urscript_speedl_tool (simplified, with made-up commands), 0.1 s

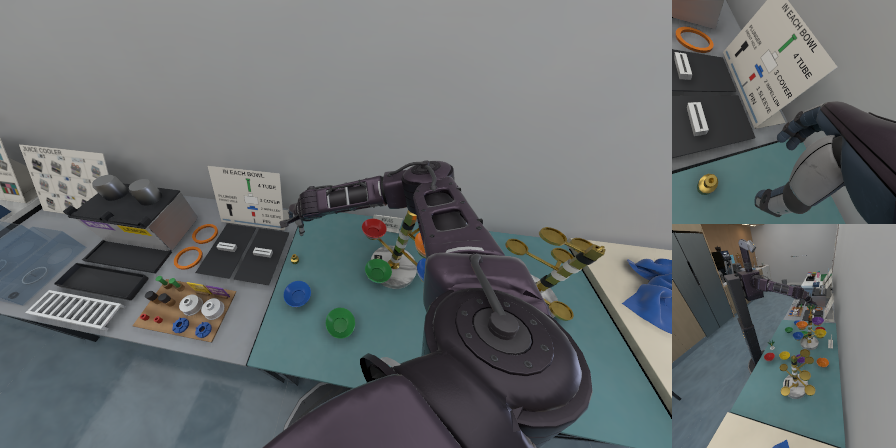R -125 558 470, -8 100 -2, -46 -2 89, 52, tips 12 7 104, 20 72 105, 6 72 105, -9 34 55, -18 33 50. Base. Head -36 49. Camera 759, 0 76 65, 100 0 0

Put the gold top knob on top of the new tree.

speedl(in_tool([0.067, 0.008, 0.234, 0.02, -0.15, 0.25]), a=5)
rq_move(91)
set_thumb([0.000, 0.000, 0.000])
set_index([0.000, 0.000, 0.000])
set_middle([0.000, 0.000, 0.000])
set_ring([0.000, 0.000, 0.000])
set_little([0.000, 0.000, 0.000])
set_base([0.000, 0.000, 0.00])
set_head([0.00, 0.00])
